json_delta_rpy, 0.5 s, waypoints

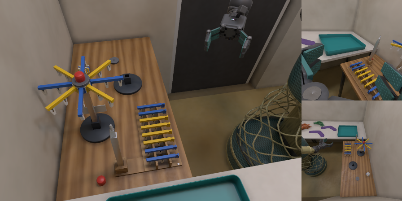R 614 -3 1065, 52 81 -28, 82 -56 -9, 112. Base. Camera 952 556 1497, -9 -64 -76, -99 14 0

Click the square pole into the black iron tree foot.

{"arm": {"position": {"x": -0.4, "y": -0.3, "z": 0.2}}, "base": {"forward": 0.3, "left": 0.0, "turn_left": 11.4}}
